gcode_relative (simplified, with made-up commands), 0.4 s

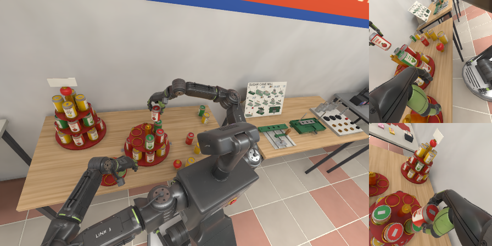R 515 28 305, 0 0 -100, 81 58 0, 44, tips 16 16 124, 23 76 125, 6 76 126, -10 41 57, -22 41 52. L 300 268 137, -1 0 -100, -34 94 0, 64, tips 15 -7 124, 24 -86 125, 6 -86 126, -10 -40 66, -21 -39 60. Base. Camera -124 352 972, 53 -46 -71, -50 -85 17

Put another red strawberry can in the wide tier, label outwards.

T1 G91 G1 X-22.9 Y85.9 Z-7.0 A-0.3 B0.1 C-11.9 S29.6
T1 M100 (thumb) -1.6 0.2 -0.1
T2 G91 G1 X0.0 Y0.0 Z0.0 A0.0 B0.0 C0.0 S63.9
